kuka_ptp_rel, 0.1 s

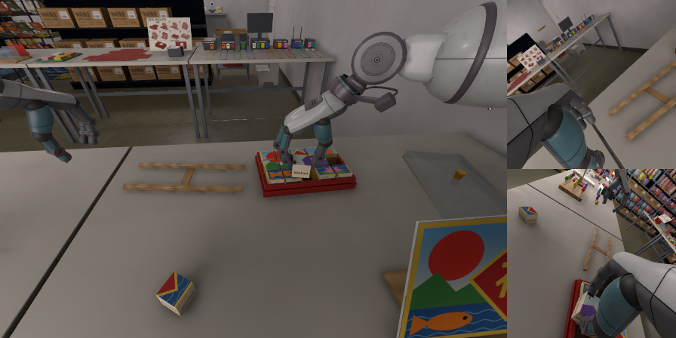R joints -9 109 48 121 111 -51 -22, 629 -281 114, 1 -7 -100, 48 87 -6, 39, tips 22 27 153, 30 87 155, 6 88 155. L joints 134 58 -86 104 83 -63 20, 809 231 154, 0 0 -100, -88 48 0, 52, tips 21 -21 153, 30 -94 155, 5 -94 155. Torso joints 252. Base. Camera 267 -28 430, 73 -25 -63, -33 -94 0

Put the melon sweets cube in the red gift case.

R: PTP_REL {A1 1.00, A2 -0.76, A3 -0.70, A4 0.27, A5 -4.80, A6 -1.08, A7 8.49}
R: GRIP(24.5)
L: GRIP(52.6)
